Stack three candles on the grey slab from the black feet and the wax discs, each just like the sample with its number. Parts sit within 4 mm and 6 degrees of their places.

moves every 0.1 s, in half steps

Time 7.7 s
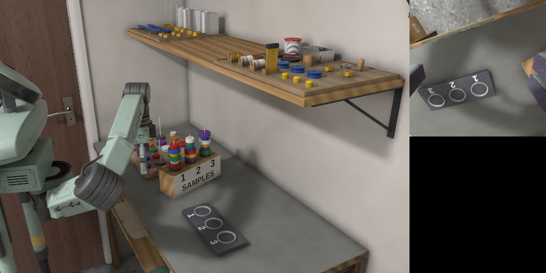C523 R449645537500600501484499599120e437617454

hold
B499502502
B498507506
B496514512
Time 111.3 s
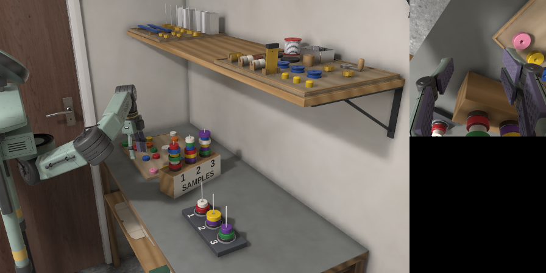C523 R430668613509599495536501593060e415622523

R456526632504500505500e569514618
R456524629504500505500e561520622
R457526628505500506500
R457526630504500505500
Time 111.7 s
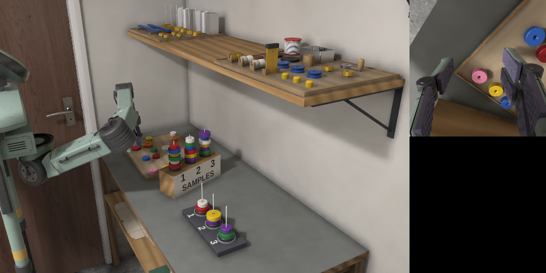C523 R421673640506600497536501593060e427624550

R457526628504500505500
R456526629e519532632
R459526626504500505500e512544630
R457526628504500505500
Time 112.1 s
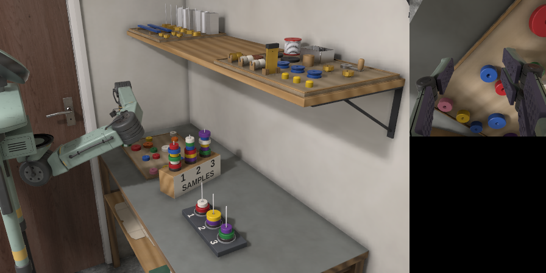C523 R412679666502600498536501593060e431628577

R457526630
R456526629504500502500
R459526629
R462524615504500502500
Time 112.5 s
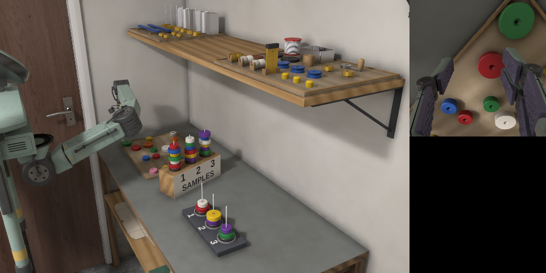C523 R403684693501600498536501593060e425632603

R468520600504498502500
R477514574
R487510549503500500500
R494506524
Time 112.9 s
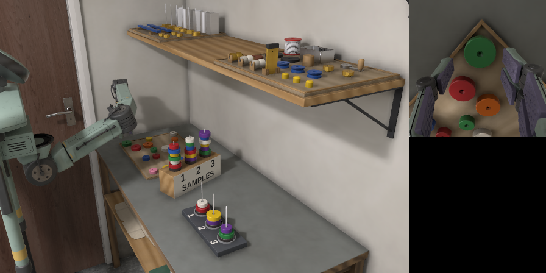C523 R398686706500600499536501593060e418635618

hold
hold
hold
R501518502
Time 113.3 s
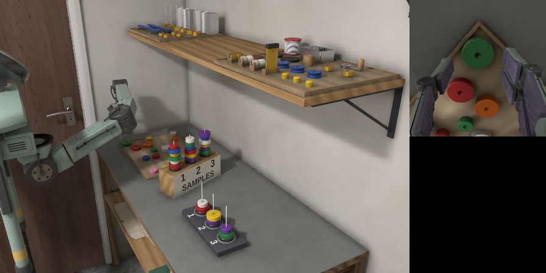C523 R398687707500600500536500593060e417635619

R501538502
R503550500
R502546499
R500530500
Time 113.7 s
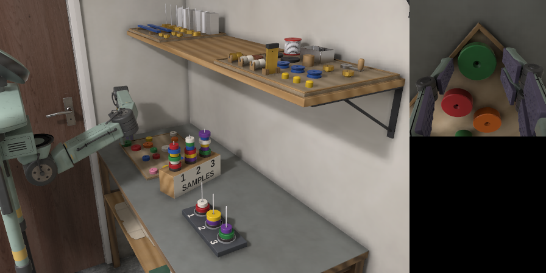C523 R399696707500600500536500593060e419639619

R500516500500500500460
R500504500500500500460
R500502500500500500460
R500500500500500500460
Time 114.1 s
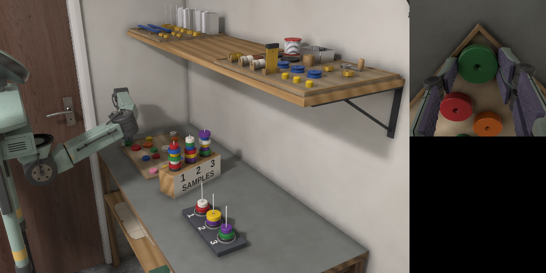C523 R399697707500600500536500593049e419640619

R500500500500500500490
R500500500500500500490
R500496500500500500490
R502480499
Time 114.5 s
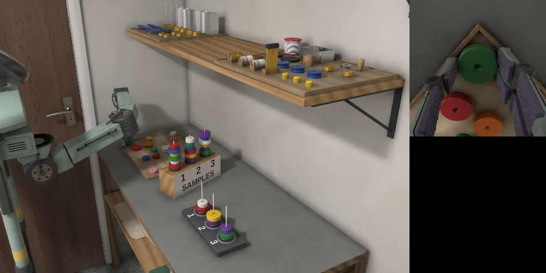C523 R399697707500600500536500593048e419640619

R503458492
R514444456
R528444417
R539452386
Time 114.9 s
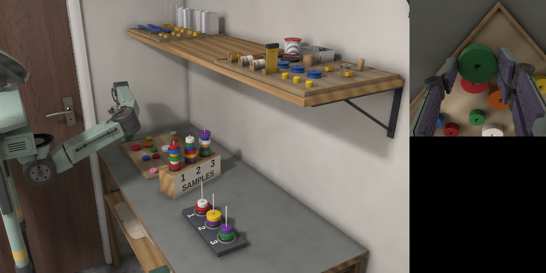C523 R403686695501600501536499593048e423635610

R542464375
R544472371
R543474372
R544474368
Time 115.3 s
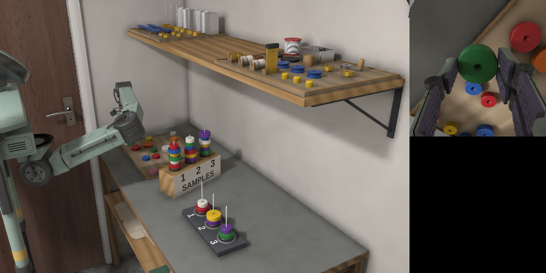C523 R411679669500600501536499593048e431630584

R543474370
R543476370
R543476370
R544476368
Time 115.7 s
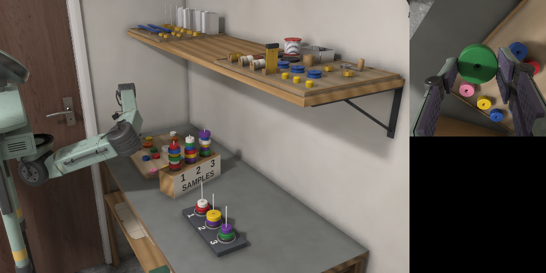C523 R420674642500600501536499593048e431631556

R544474368
R544474368
R544476371e449494380
R546476367e437490382
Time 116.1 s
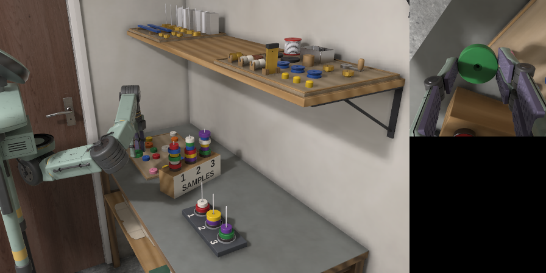C523 R430669614500600501536499593048e424632530

R544474371e429486395
R550476372e424488404
R554476376e432494422
R561478378e432488434
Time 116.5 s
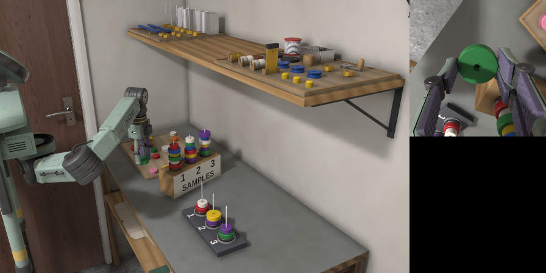C523 R440664588500600501536499593048e409631510

R569480381e442490449
R581482386e455488467
R591486397e471484485
R608490414e500488506
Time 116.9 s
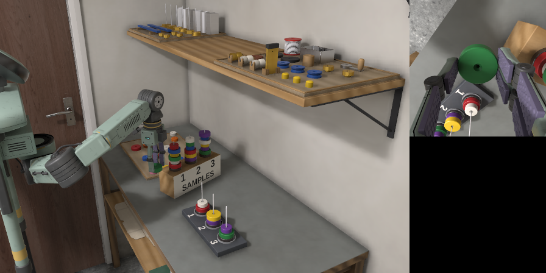C523 R457660565499600500536500593048e399629502

R621496429499500498500e530500525
R627502442e547506539
R626502446
R618500453
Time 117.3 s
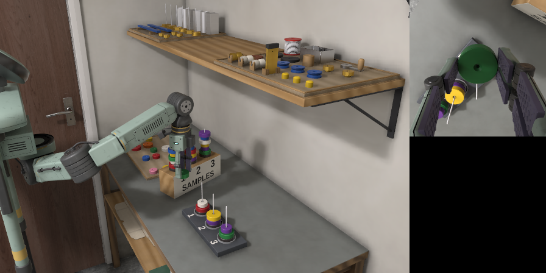C523 R483660553498600501536500593048e408629509

R602502462
R574502472
R551502482
R525500492
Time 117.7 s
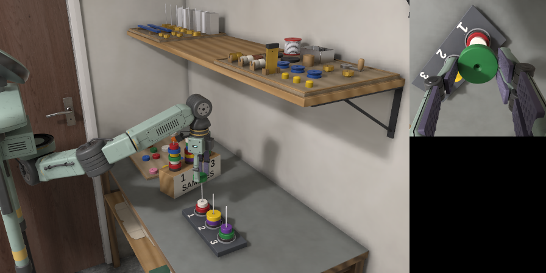C523 R496660547499600500536500593048e416630519

hold
R501500502
hold
R501502502
R503508500
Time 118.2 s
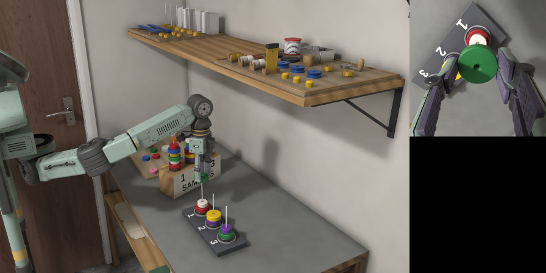C523 R497660547500600500536500593048e416630520

R502516499
R500522500
R500526500
R500536500
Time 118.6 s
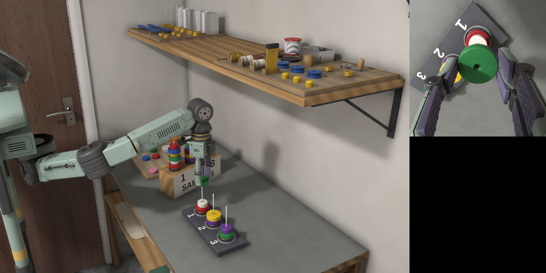C523 R497664547500600500536500593048e416632518

R500550500
R502562499
R502564499
R500556500
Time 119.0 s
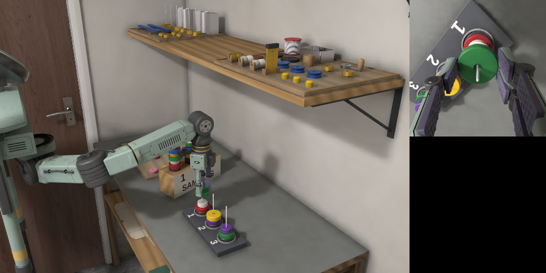C523 R497676547500600500536500593048e416638515

R498544501
R500526500
R500510500500500500510
hold
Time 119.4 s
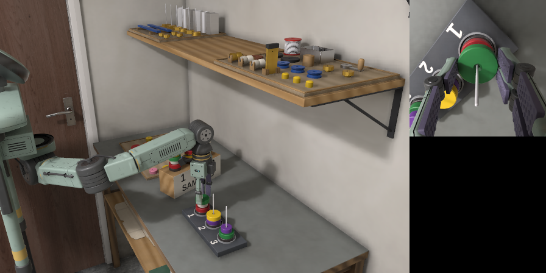C523 R497683547500600500536500593050e416641513

R500500500
hold
hold
hold
R484488506
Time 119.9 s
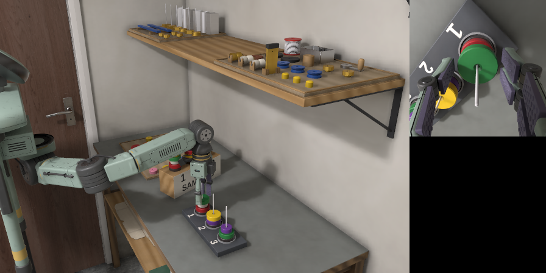C523 R497683547500600500536500593058e416641513

R464476513
R436462527
R412456539500498500503
R393454551
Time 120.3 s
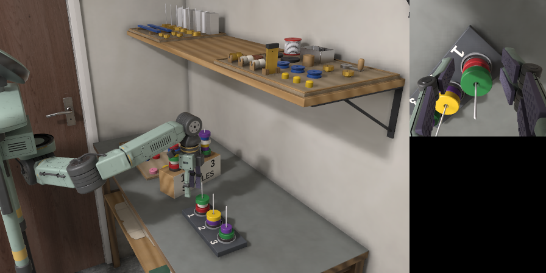C523 R485676553501600500535500594059e409637507

R387458553500496500500
R386462557500494500500
R387466562500494500500
R389470573500494500500
